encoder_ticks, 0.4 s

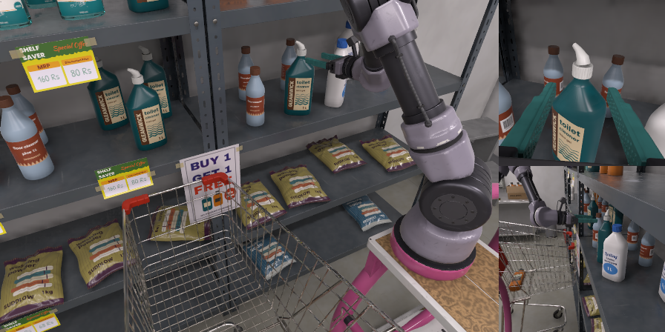R joints 55 33 -64 131 121 85 17, 144 -727 1256, 17 -98 -11, -99 -17 1, 62. Camera 841 208 1681, -34 -72 -61, -90 44 -2
2669,2422,1325,3533,3426,3017,2247,62

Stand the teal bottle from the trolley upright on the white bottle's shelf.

2668,2363,1299,3616,3366,3063,2178,62
